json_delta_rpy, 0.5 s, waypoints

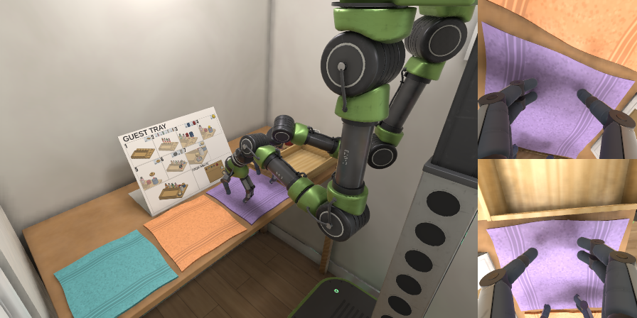R 458 56 46, 0 0 -100, -100 -1 0, 61, tips 0 -39 146, 12 38 147, -12 38 147. L 458 213 34, 0 0 -100, 97 25 0, 61, tips 0 40 145, 12 -39 147, -12 -39 147. Base. Camera -174 798 677, 63 -59 -50, -69 -72 -2

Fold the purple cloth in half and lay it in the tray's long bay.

{"right": {"position": {"x": -0.2, "y": -0.1, "z": -17.5}, "rotation": {"roll": 0.1, "pitch": -0.1, "yaw": -0.1}, "thumb": {"thumb_x": 0.0, "thumb_y": -0.3, "thumb_z": 0.0}, "index": {"index_x": 0.0, "index_y": 0.4, "index_z": 0.0}, "middle": {"middle_x": 0.0, "middle_y": 0.4, "middle_z": 0.0}}, "left": {"position": {"x": -0.1, "y": 0.4, "z": -4.4}, "grip": 0.49, "thumb": {"thumb_x": 0.0, "thumb_y": -0.6, "thumb_z": 0.0}, "index": {"index_x": 0.0, "index_y": 0.4, "index_z": 0.0}, "middle": {"middle_x": 0.0, "middle_y": 0.4, "middle_z": 0.0}}}
